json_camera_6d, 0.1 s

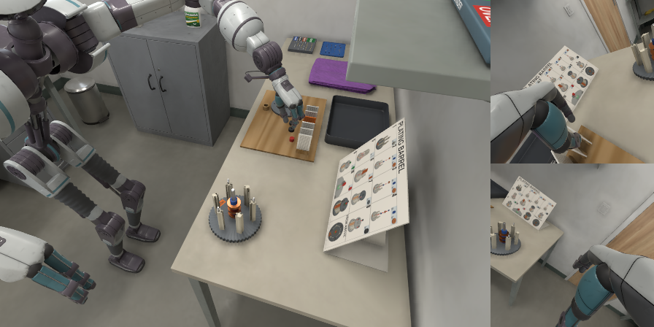R -353 206 506, 2 68 73, 96 19 -20, 119, tips 21 -14 152, 30 130 154, 6 130 155. L 174 -160 1063, 20 70 69, -59 -48 65, 14, tips 21 -31 153, 23 -77 155, 9 -54 93. Base. Camera 844, -2 -68 -73
{"right": {"position": [-0.353, 0.206, 0.506], "rotation": [0.269, -0.710, 0.651, 0.963, 0.186, -0.195], "gripper": 0.119, "thumb": [0.021, -0.014, 0.152], "index": [0.030, 0.130, 0.154], "middle": [0.006, 0.130, 0.155]}, "left": {"position": [0.174, -0.160, 1.063], "rotation": [-0.786, 0.530, -0.319, -0.587, -0.477, 0.654], "gripper": 0.014, "thumb": [0.021, -0.031, 0.153], "index": [0.023, -0.077, 0.155], "middle": [0.009, -0.054, 0.093]}, "base": [0.000, 0.000, 0.000]}

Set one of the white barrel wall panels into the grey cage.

{"right": {"position": [-0.353, 0.205, 0.505], "rotation": [0.269, -0.709, 0.652, 0.963, 0.186, -0.195], "gripper": 0.119, "thumb": [0.021, -0.014, 0.152], "index": [0.030, 0.130, 0.154], "middle": [0.006, 0.130, 0.155]}, "left": {"position": [0.197, -0.182, 1.086], "rotation": [-0.847, 0.480, -0.231, -0.485, -0.516, 0.706], "gripper": 0.004, "thumb": [0.021, -0.040, 0.152], "index": [0.024, -0.072, 0.154], "middle": [0.009, -0.054, 0.092]}, "base": [0.000, 0.000, 0.000]}
